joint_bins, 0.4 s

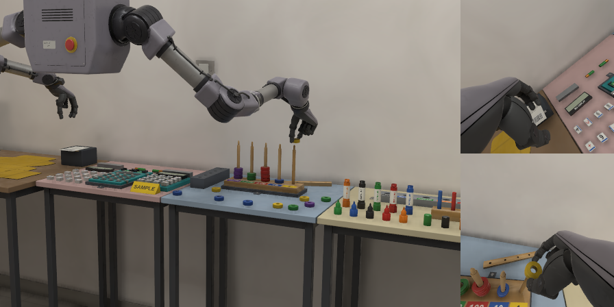R joints 21 40 79 47 -66 14, 570 -518 203, 4 29 -96, 96 -28 -5, 17, tips 15 24 124, 22 68 126, 5 45 63, -12 43 56, -28 40 51. L joints -25 76 120 40 -45 43, 439 462 243, 0 0 -100, -100 0 0, 48, tips 15 -15 124, 23 -78 125, 5 -78 125, -11 -40 66, -27 -38 59. Torso joints 531. Base. Camera -1507 -1339 526, 87 46 -17, 47 -88 1

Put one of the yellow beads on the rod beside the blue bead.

125 126 126 127 132 126 6 128 128 128 128 128 128 128 128 128 128 128 128 128 128 128 127 129 128 128 129 129 127 128 128 128 128 128 128 128 128 128 128 128 128 128 128 128 128 128 128 128
